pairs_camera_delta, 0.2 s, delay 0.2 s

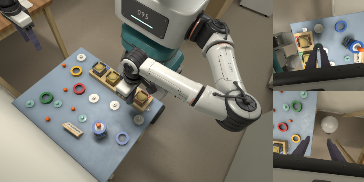R -463 -214 769, -9 46 88, -80 -56 21, 66. L -29 31 737, -10 46 88, -59 68 -42, 13. Base. Camera 800, 9 -46 -88

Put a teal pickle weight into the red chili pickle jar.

R: position x=+0 y=+0 z=+0 | L: position x=+53 y=-34 z=+9 rotation rx=+0.1 ry=+0.3 rz=-0.1 grip=-4 | base forward=+0 left=+0 turn_left=+0.0
